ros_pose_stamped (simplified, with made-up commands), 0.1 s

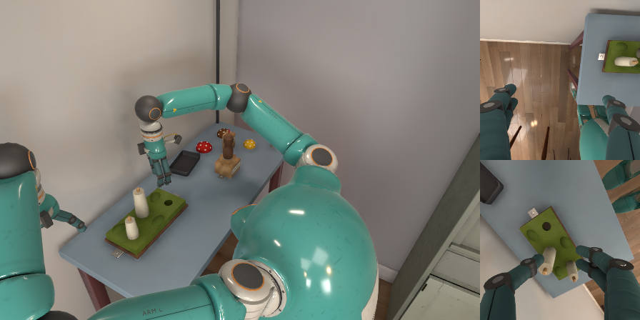R 464 -22 205, -1 0 -100, -88 48 1, 48, tips 0 -33 145, 12 32 147, -12 32 146. L 432 349 280, 1 -1 -100, 0 -100 1, 126, tips 0 75 145, 12 -74 147, -12 -74 147. Base. Camera -100 548 865, 36 -71 -61, -88 -48 5
right_pose: {position: {x: 0.4640, y: -0.0223, z: 0.2046}, orientation: {x: 0.508, y: -0.861, z: -0.001, w: 0.005}}
right_gripper: {position: 0.0479}
right_thumb: {thumb_x: 0.0000, thumb_y: -0.0331, thumb_z: 0.1454}
right_index: {index_x: 0.0115, index_y: 0.0320, index_z: 0.1467}
right_middle: {middle_x: -0.0115, middle_y: 0.0318, middle_z: 0.1462}
left_pose: {position: {x: 0.4320, y: 0.3487, z: 0.2798}, orientation: {x: 1.000, y: -0.001, z: 0.005, w: 0.003}}
left_gripper: {position: 0.1261}
left_thumb: {thumb_x: 0.0000, thumb_y: 0.0751, thumb_z: 0.1454}
left_index: {index_x: 0.0115, index_y: -0.0741, index_z: 0.1465}
left_middle: {middle_x: -0.0115, middle_y: -0.0741, middle_z: 0.1465}
base: {forward: 0.0000, left: 0.0000, turn_left: 0.000}

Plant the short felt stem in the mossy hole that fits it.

right_pose: {position: {x: 0.4514, y: -0.0749, z: 0.2136}, orientation: {x: 0.508, y: -0.861, z: -0.001, w: 0.009}}
right_gripper: {position: 0.0483}
right_thumb: {thumb_x: 0.0000, thumb_y: -0.0333, thumb_z: 0.1454}
right_index: {index_x: 0.0115, index_y: 0.0329, index_z: 0.1466}
right_middle: {middle_x: -0.0115, middle_y: 0.0320, middle_z: 0.1462}
left_pose: {position: {x: 0.4321, y: 0.3489, z: 0.2795}, orientation: {x: 1.000, y: -0.001, z: 0.005, w: 0.002}}
base: {forward: -0.0001, left: 0.0000, turn_left: 0.000}
